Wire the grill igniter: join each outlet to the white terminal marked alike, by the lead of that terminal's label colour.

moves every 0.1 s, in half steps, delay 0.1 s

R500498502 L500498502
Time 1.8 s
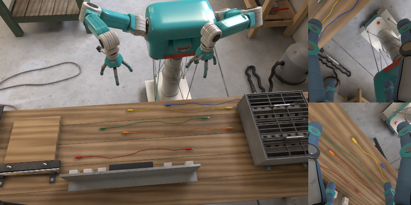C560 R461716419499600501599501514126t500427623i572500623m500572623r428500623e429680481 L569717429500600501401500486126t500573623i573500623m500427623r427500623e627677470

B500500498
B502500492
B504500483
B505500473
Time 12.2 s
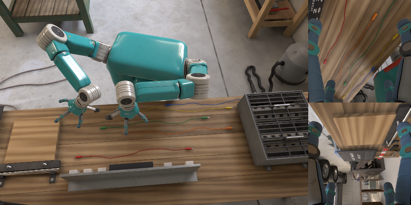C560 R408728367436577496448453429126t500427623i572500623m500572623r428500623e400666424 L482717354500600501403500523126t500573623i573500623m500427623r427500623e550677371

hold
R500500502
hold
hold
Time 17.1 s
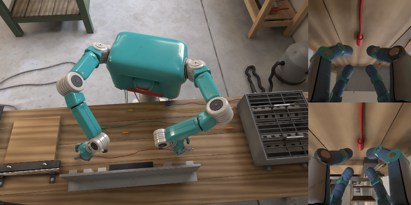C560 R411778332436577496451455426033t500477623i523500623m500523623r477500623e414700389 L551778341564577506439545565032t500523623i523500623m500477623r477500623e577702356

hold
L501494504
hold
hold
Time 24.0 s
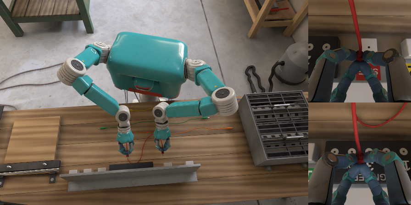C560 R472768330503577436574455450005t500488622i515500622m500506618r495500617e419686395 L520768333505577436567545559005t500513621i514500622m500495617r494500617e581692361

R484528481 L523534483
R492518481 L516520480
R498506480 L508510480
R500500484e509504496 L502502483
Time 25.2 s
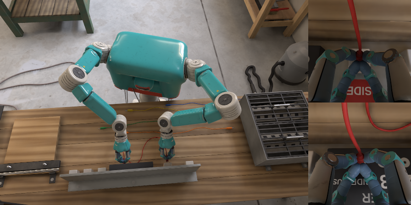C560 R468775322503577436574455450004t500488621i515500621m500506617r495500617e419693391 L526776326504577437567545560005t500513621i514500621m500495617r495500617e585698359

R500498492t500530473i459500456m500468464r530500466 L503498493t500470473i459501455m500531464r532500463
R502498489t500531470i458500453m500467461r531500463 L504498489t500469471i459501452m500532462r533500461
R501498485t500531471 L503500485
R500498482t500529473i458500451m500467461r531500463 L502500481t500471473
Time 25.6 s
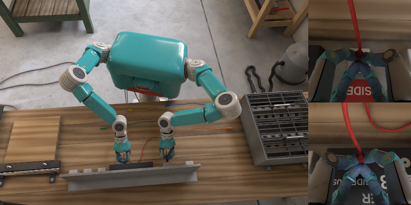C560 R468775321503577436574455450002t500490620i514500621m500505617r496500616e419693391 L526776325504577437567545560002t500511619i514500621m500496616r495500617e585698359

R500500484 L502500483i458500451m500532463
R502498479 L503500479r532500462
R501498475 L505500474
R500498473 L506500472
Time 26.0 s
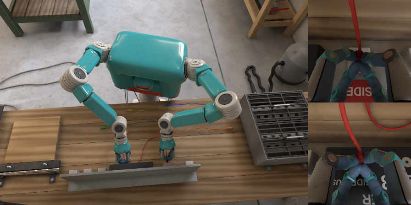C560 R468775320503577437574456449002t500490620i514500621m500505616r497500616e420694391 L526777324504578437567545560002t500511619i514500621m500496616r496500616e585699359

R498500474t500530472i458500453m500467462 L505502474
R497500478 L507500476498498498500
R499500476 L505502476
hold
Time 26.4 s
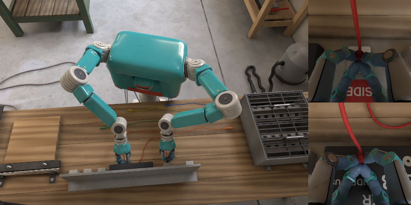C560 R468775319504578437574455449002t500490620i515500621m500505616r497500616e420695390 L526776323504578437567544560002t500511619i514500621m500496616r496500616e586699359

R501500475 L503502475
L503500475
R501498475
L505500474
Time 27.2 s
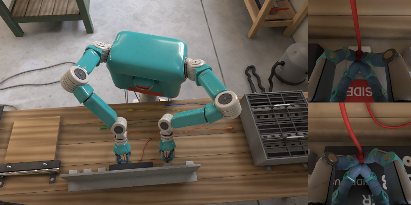C560 R468775319503578437574456449002t500490620i515500621m500505616r497500616e420695390 L526776323505578438567544560002t500511619i514500621m500496616r496500616e585699359

R499498488t500518488i472500481m500479484r519500484 L503498487t500483489i472500480m500520484r520500484
R500498498t500499500i499500500m500499500r501500500 L502498498t500499500i499500500m500501500r501500500
R500498500t500498500i501500500m500501500r499500500 L500498500t500502500i501500500m500499500r499500500
Rt500497500i502500500m500502500r498500500 Lt500502500i501500500m500499500r499500500
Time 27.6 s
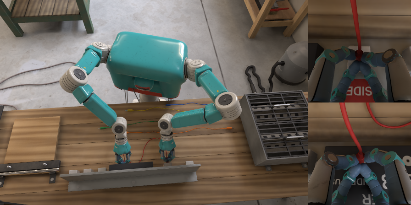C560 R468775319503577436574455450005t500489620i516500622m500507618r495500617e420694391 L526776323505577437567545560004t500512620i516500622m500494617r494500618e585699359

Lm500500499
Rt500501500i498500499m500498499r501500499 Li498500500m500501499r502500499
R499496504t500494501i504500500m500506501r492500502 L501496504t500503500i502500499m500498499r499500499
R500490508t500490503i506500501m500510503r488500504 L500490508e497488505
R500478516t500488503i507500501m500511504r487500505 L500480516t500503500
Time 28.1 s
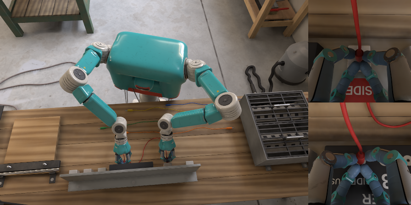C560 R468775319503577436574455450009t500487620i519500622m500509618r492500617e419694391 L526776323505577437567545560009t500514620i517500622m500492617r492500618e585698359

R499466525t500494502m500509504r490500504 L498468527t500501500i501500499
R499456533i501500501m500506503r493500503 L498458535t500502501i502500501m500494503r493500502
R498452537m500504501 L498452537t500504502i503500501m500490505r490500504
R497458533i498500500 L499458531t500505503i503500502m500489506r489500505
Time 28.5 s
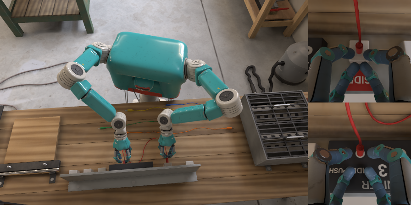C560 R468769324503577436574455450031t500476623i525500623m500520622r479500622e417689394 L525770328505577437567545560014t500517620i519500621m500490617r490500618e585694362

R499470525m500502500 L499470525i503500501m500491504r491500504
R501484512i499500500 L499484513i502500501r494500502
Lt500502501m500497501
Lm500498501
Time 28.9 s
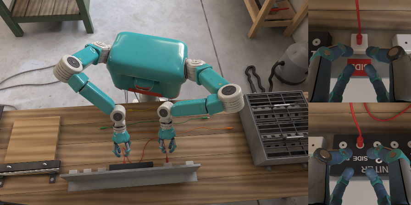C560 R468763329503577436574455450033t500476623i523500623m500523623r477500623e415684398 L525764333505577437567545560029t500522623i522500623m500479623r479500622e586690364

hold
R500496502 L500496502m500499500
R500486502e493498497 L500486502e507506494
R500470502e480496494 L500470502e516508490
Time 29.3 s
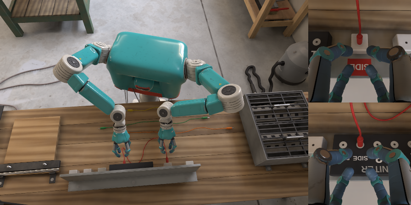C560 R468762329503577436574455450033t500476623i523500623m500523623r477500623e415683398 L525764333505577437567545560032t500523623i523500623m500477623r478500623e586690364

R500456502e474492493 L502456502e518502490
R498446502e474488495 L500448502e517494492
R498448500e479484497 L500450502e511488495
R500456500e487484495 L500456502e507484496
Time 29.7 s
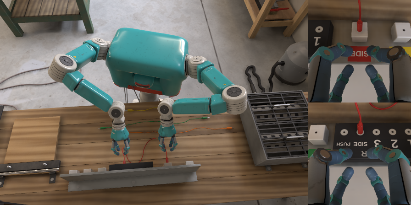C560 R468752329503577436574455450033t500476623i523500623m500523623r477500623e410681397 L525754333505577437567545560033t500523623i523500623m500477623r477500623e590690362

R500462502e489482494 L500460502e507484494
R500460502e489482494 L500460502e507486494
R500464502e488486492 L500464502e505490493
R500478502e488498490 L500478502e504498491
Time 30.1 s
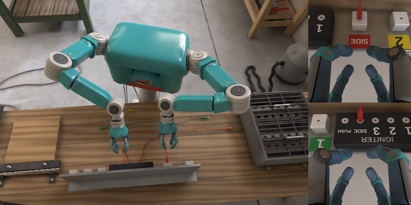C560 R468744329503577436574455450033t500476623i523500623m500523623r477500623e407677396 L525745333505577437567545559033t500523623i523500623m500477623r477500623e591686362

R500492500e490508494 Le503508493
hold
hold
hold
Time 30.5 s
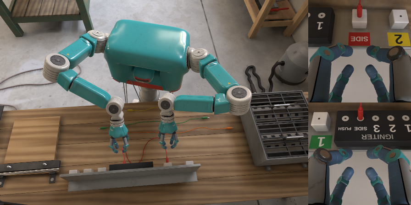C560 R468743329503577436574455450033t500476623i523500623m500523623r477500623e406678395 L525744333505577437567544560033t500523623i523500623m500477623r477500623e592687360

hold
R501498506500506500500 L509500504500494502500
R502502510500510500500 L521504510500490502500
R504508518500518500500 L536508517500482500500
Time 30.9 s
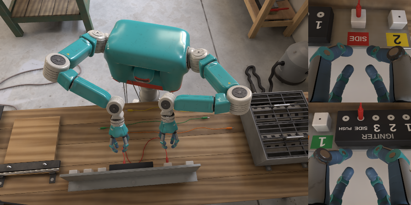C560 R468743329502577436572455448033t500476623i523500623m500523623r477500623e406677395 L526745333506577437565545561033t500523623i523500623m500477623r477500623e592687360

R505514523500526500500 L548512522500476500500
R506518527500532500500 L561516525500470500500
R506522529500536500500 L570520530500466500500
R505522532500538500500 L572522531500464500500
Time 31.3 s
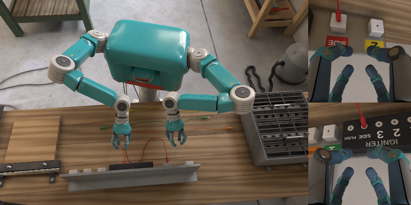C560 R468747334489577437560455434033t500476623i523500623m500523623r477500623e411678393 L538748338518577439552545573033t500523623i523500623m500477623r477500623e596688362

R505522534500538500500 L572522531500462500500
R505522532500538500500 L574522531500462500500
R507522531502538500500 L574522531500464500500
R507522531502538500500 L574522531500464500500
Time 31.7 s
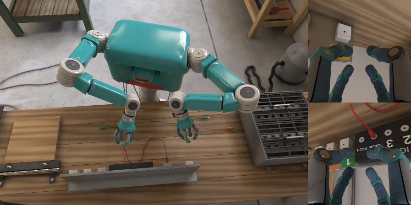C560 R469752341471577442539454420033t500476623i523500623m500523623r477500623e420680390 L554753345534577447530545584033t500523623i523500623m500477623r477500623e603691364

R505520530500536500500 L568520528500466500500e533508519
R503514522500528500500 L549514520500474500500e520488516
R503508514500516500500 L529506512500484500500e505470511
R502506510500510500500 L514506509500492500500e481448506
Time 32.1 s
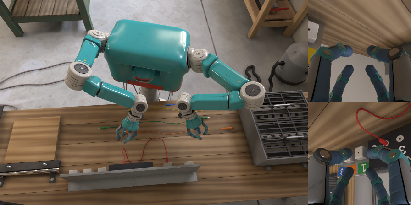C560 R469756346459577451519454413033t500476623i523500623m500523623r477500623e428683388 L567758350545577455511545589033t500523623i523500623m500477623r477500623e610692368

R500504510500510500500 L514506509502494500500e459416509
R500504510500512500500 L523502509500490500500e454402516
R502504510500510500500 L526500508500488500500e465424518
R502504510500512500500 L529504512500488500500e469444515
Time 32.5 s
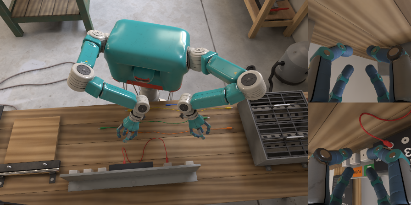C560 R469758348455577454512454412033t500476623i523500623m500523623r477500623e430684387 L571759352548577458504545589033t500523623i523500623m500477623r477500623e604676371

R504510518500522500500 L545512517500480500500e464446514
R504518526500532500500 L562516523500470500500e477456517
R505522530500536502500 L574520529500464500500e516494515
R507522531502538502500 L576522530500462500500e559532516
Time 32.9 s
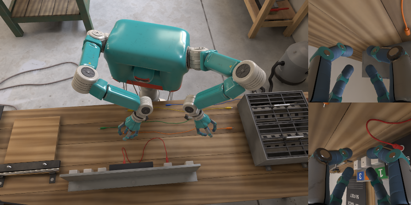C560 R470762352447577463496454411033t500476623i523500623m500523623r477500623e434687387 L582762356555577468488545588033t500523623i523500623m500477623r477500623e597664374

R506522529500538500500 L578522530500462500500e579548524
R505522530500538500500 L576520530500464500500e581550533
R503522532500538500500 L574520531500464498500e578550538
R505522530500538500500 L574522531500464500500e576552547
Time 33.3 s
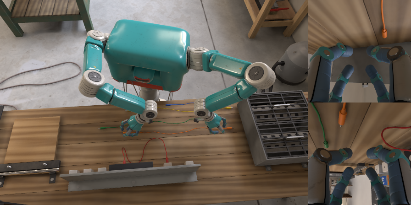C560 R471767359439577480471454416033t500476623i523500623m500523623r477500623e440693386 L598768363562577484464545582033t500523623i523500623m500477623r477500623e613672380

R504524526500536500500e518518500 L569524526500466500500e566550547
R503528524500530500500e523510501 L560526524500472500500e550546542
R502528518500522500500e516512500 L543528517500480500500e532538526
R501526514500516500500 L527526512500486500500e517528511
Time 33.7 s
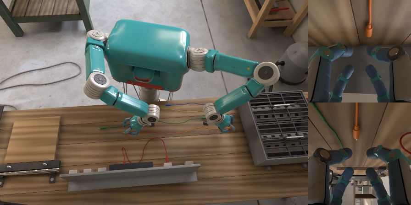C560 R471773365436577495451454426033t500476623i523500623m500523623r477500623e444698385 L612774369564577499446545571033t500523623i523500623m500477623r477500623e627683390

R500522508 L514522507e506520499
R498516502e497522497 L505516503500498500500e501514494
R500506500500500500500e495518497 Le496506493
L498500500
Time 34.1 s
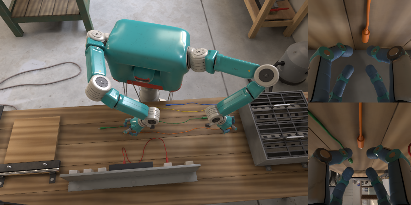C560 R471778366436577499447454428033t500476623i523500623m500523623r477500623e445702385 L615778370564577503443545569033t500523623i523500623m500477623r477500623e630688391

R500498502
hold
hold
hold
R496502501 L503504505
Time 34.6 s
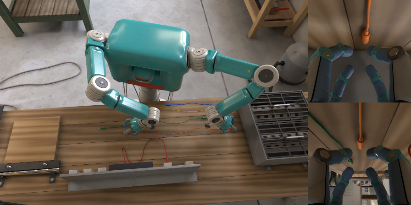C560 R471778366436577499447454429033t500476623i523500623m500523623r477500623e445703385 L615778370564577502443545569033t500523623i523500623m500477623r477500623e629688390

R490510500 L506512509e502514500
R483518498 L507522513500498500500e506520499
R483524498500498500500 L507528513e505524497
R487524499 L506526511500498500500e501524494
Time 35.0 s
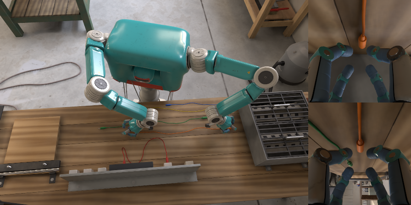C560 R469781365436577498447454428033t500476623i523500623m500523623r477500623e443704385 L616782372564577503442545568033t500523623i523500623m500477623r477500623e630690390

R492520502 L504522507e501520494
R496512501 L501514504
R500508500t500504500i496500500m500497500r504500500 L500508502t500495500i496500500m500504500r503500500
R500504502t500505500i495500500m500496500r505500500 L500504500m500505500r504500500
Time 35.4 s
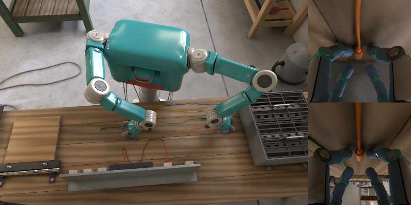C560 R467785365436577498448454428033t500476623i523500623m500523623r477500623e442707384 L617787373564577504442545568032t500522623i523500623m500477623r477500623e630694389

R500504502i495500500r505500500 L500504500t500496500i495500500e502512500
R500504500t500504500i495500500m500496500r506500500 L500504500t500496500i495500500m500505500r504500500e504512501
R502504500t500504501i495500500m500496501 L500506502i496500500m500505500r504500500e502512500
R502504502t500501501m500496500 L500506500t500502501i501500500r504500500
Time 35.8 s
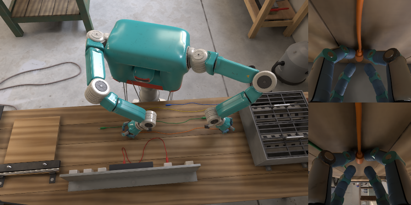C560 R467786365436577498448454428022t500483623i517500623m500519623r483500623e443708384 L617787373564577503442545568020t500516622i517500623m500482623r482500623e631695389

R502504502t500499500i499500499m500499499r502500499 L498506500t500497499i494500498m500506497r506500498
R502506502t500508495i485500492m500486492r515500492 Lt500487493i480500489m500520488r519500489
R504504501t500517489i474500482m500475483r526500482 L498504500t500479486i469500478m500530477r529500478
R504498501t500522486i468500476m500470478r531500476 L498498502t500477484i466500474m500528477r528500477
